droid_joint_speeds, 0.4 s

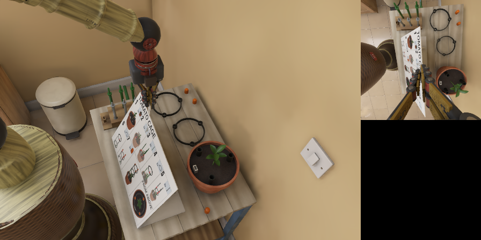R joints 19 0 23 108 2 49 94, 474 -147 1077, 0 2 -100, 91 -42 0, 1. Torso joints 250. Base. Camera 104 -633 1838, 42 39 -82, 72 -70 4

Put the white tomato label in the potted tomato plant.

[0.38, 0.31, -0.01, -0.31, -0.02, -0.01, -0.37, 1.00, 0.000, 0.000, 0.000, 0.000]
